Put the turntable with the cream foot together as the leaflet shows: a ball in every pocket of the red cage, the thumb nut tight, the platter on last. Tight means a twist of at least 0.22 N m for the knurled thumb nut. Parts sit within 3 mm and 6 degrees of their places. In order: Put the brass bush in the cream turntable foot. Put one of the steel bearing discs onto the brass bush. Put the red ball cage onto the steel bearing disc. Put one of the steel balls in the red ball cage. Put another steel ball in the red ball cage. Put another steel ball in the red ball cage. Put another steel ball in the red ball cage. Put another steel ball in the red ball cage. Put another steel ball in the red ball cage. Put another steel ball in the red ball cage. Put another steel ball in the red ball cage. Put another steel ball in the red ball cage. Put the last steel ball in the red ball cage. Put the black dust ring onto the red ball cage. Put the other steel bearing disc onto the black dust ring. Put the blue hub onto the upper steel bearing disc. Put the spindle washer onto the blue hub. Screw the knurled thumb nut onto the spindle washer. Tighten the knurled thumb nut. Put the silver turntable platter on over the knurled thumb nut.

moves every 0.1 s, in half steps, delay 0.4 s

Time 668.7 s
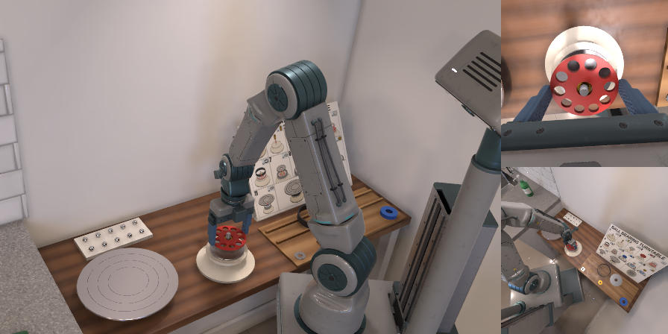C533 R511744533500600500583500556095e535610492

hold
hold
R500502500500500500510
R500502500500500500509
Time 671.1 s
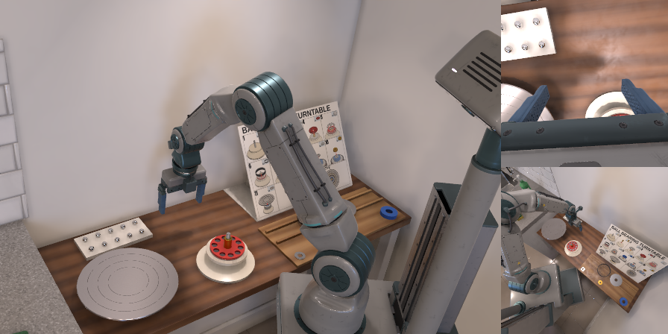C533 R472736557494599510583500555104e516624497

R441568535504500505500
R466566522503500503500
R485552511
R499528503
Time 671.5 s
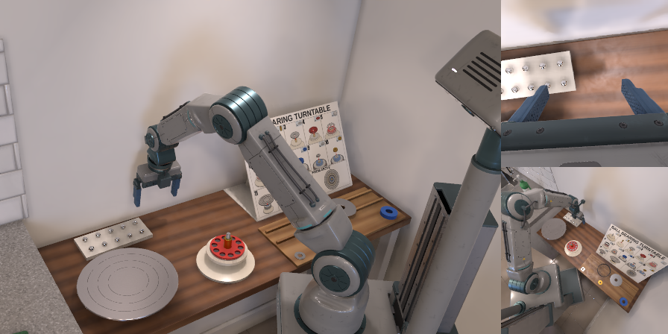C533 R455741566490598515583500555104e507633501

hold
hold
hold
R496502495500500500460
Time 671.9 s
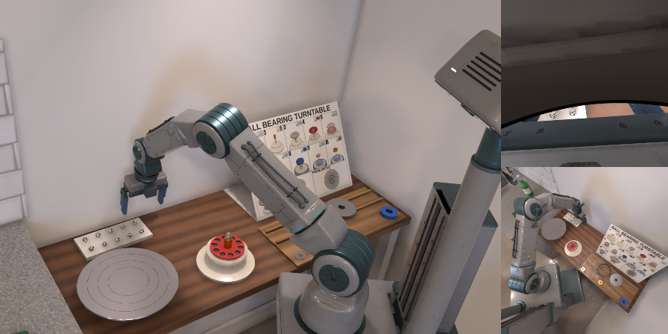C533 R447755571489598517583500555104e500646506

R492504488500500500460
R493504484500500500460
R493502484500500500460
R494504485
